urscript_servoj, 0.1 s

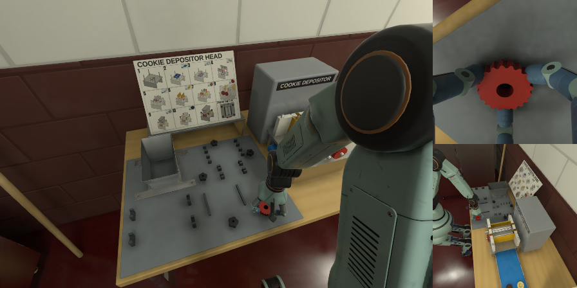R joints 13 13 134 6 22 -49, 306 -77 801, 1 0 -100, 86 51 0, 45, tips 0 -30 145, 26 15 146, -27 15 145. Torso joints 184. Base. Camera 56 186 1437, 68 -21 -70, -29 -96 0
servoj([0.2257, 0.2291, 2.3400, 0.1059, 0.3857, -0.8493])
rq_move(174)
set_thumb([0.000, -0.030, 0.145])
set_index([0.026, 0.015, 0.146])
set_middle([-0.027, 0.015, 0.145])
set_torso([0.184])
set_base([0.000, 0.000, 0.0000])

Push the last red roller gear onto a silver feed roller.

servoj([0.2291, 0.1564, 2.3318, 0.0900, 0.4663, -0.8260])
rq_move(201)
set_thumb([0.000, 0.000, 0.130])
set_index([-0.011, -0.007, 0.121])
set_middle([0.010, -0.006, 0.122])
